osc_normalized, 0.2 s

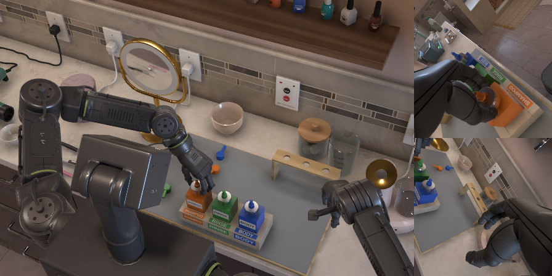R 393 -270 1135, 0 0 -100, 87 50 1, 46, tips 12 10 104, 20 68 105, 5 69 106, -8 34 55, -18 33 50. L 423 84 990, -1 1 -100, 16 99 1, 28, tips 13 -19 104, 20 -59 105, 5 -59 105, -8 -34 48, -18 -34 43. Base. Camera -331 -415 2192, 57 34 -75, 46 -89 -6

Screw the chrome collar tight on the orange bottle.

[0.000, 0.000, 0.000, 0.000, 0.000, 0.000, -0.14, 0.000, 0.000, 0.000, 0.000, 0.000, 0.000, 0.000, 0.000, 0.000, 0.000, 0.000, 0.000, 0.000, 0.000, 0.000, -0.001, -0.004, -0.002, -0.003, 0.000, -0.597, 0.68, 0.000, 0.000, 0.000, 0.000, 0.000, 0.000, 0.000, 0.000, 0.000, 0.000, 0.000, 0.000, 0.000, 0.000, 0.000, 0.000, 0.000, 0.000]
